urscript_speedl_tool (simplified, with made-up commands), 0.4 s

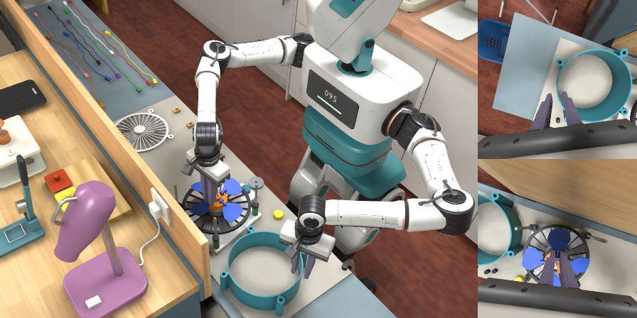R -79 1135 927, 0 100 0, -71 0 70, 12. L 174 1153 691, 0 100 0, -89 0 45, 26. Base. Camera 1272, 0 72 69, 100 -1 0

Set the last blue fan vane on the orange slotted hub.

right: speedl(in_tool([0.000, 0.000, 0.025, 0.00, 0.00, 0.00]), a=5)
right: rq_move(255)
left: speedl(in_tool([0.000, 0.000, 0.000, 0.00, 0.00, 0.00]), a=5)
left: rq_move(204)
set_base([0.000, 0.000, 0.000])
